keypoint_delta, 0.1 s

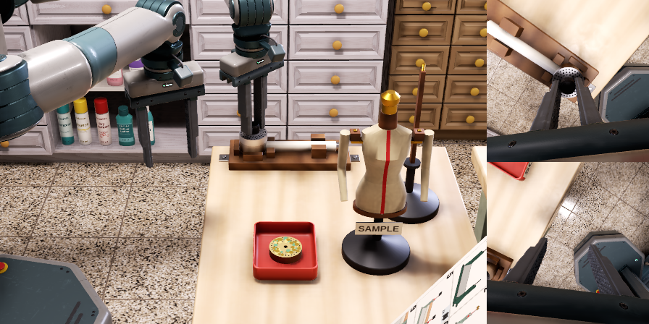R -144 778 1200, 0 100 0, -94 0 -34, 70. L 5 840 1402, 0 100 0, -75 0 -66, 24. Camera 924, -1 55 83, 100 2 0

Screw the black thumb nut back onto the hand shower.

R500500500 L500502500517499515481500483
